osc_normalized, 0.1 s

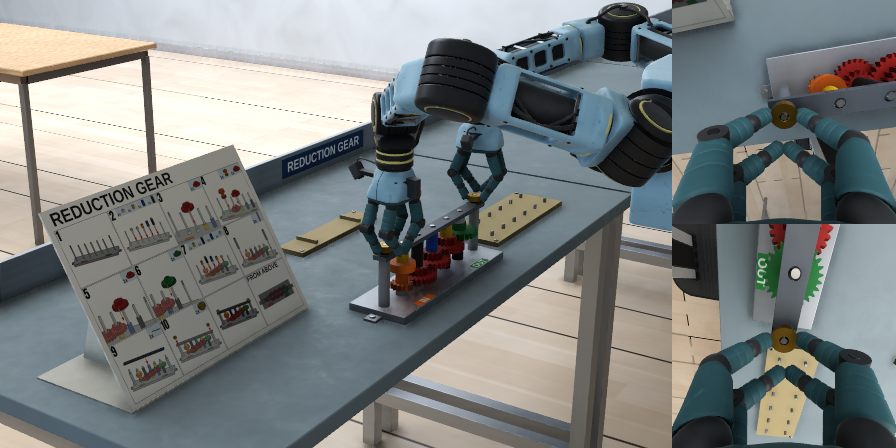R 477 -104 125, 0 0 -100, 98 18 0, 19, tips 18 -17 131, 19 18 131, -19 8 127, -19 -6 127. L 454 233 125, 0 0 -100, -15 -99 0, 19, tips 19 18 131, 19 -17 131, -19 -7 127, -19 6 127. Base. Camera -384 1598 733, 54 -77 -34, -82 -57 0

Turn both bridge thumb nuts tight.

[-0.024, 0.008, 0.000, -0.005, 0.002, -0.348, 0.93, 0.000, 0.000, 0.000, 0.000, 0.000, 0.000, 0.000, 0.000, 0.000, 0.000, 0.000, 0.000, 0.014, 0.018, 0.000, -0.004, 0.002, -0.346, 0.93, 0.000, 0.000, 0.000, 0.000, 0.000, 0.000, 0.000, 0.000, 0.000, 0.000, 0.000, 0.000, 0.000, 0.000, 0.000]
